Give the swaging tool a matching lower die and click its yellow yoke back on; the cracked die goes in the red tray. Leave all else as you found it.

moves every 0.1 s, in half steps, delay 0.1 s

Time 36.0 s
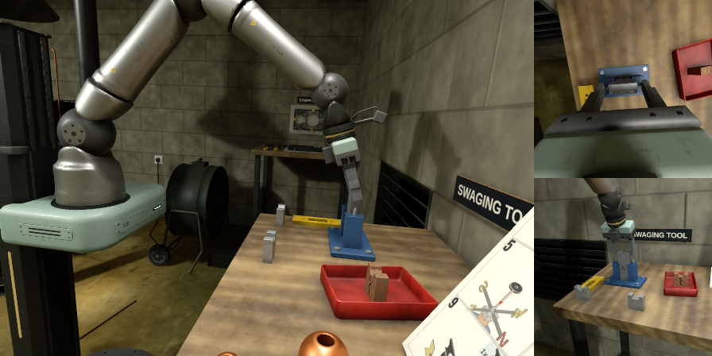C511 R551537409532595495484500401067e453436423

R473484565504500520500
R468524588504500525500
R465548590503500526500
R467566583504500525500
R469578574505502522500
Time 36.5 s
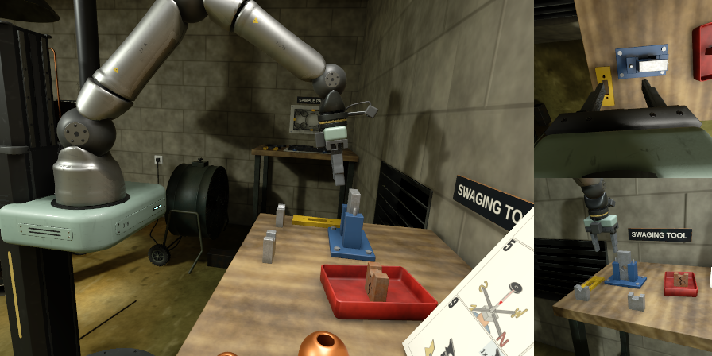C511 R543539429513599497484500401067e456439431

R475584559504502517500
R482586545503500513500
R489576527502500509500
R496554514
R498530504
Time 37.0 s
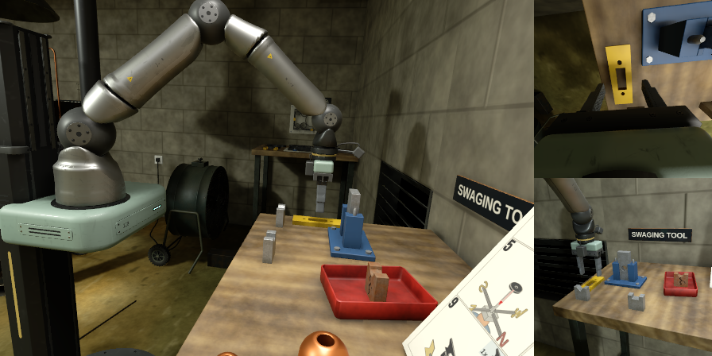C511 R538561441500600500483500401067e466449436

hold
hold
hold
R500512500
R500524500
